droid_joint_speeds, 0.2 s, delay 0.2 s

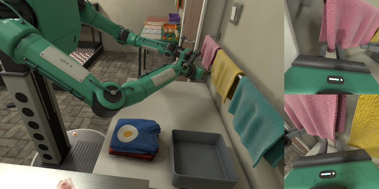R joints 56 10 -66 69 11 -24 44, 816 97 196, 79 55 -27, 58 -82 1, 28. L joints 43 41 -50 79 24 0 33, 822 270 203, 90 -43 -5, -43 -90 1, 30. Torso joints 685. Base. Camera 561 -734 571, -8 83 -55, 99 11 3

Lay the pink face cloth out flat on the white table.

[0.00, 0.00, 0.00, 0.00, 0.01, 0.00, 0.00, 0.85, 0.01, 0.01, -0.02, 0.00, 0.00, -0.01, 0.00, 0.85, 0.000, 0.000, 0.000, 0.00]
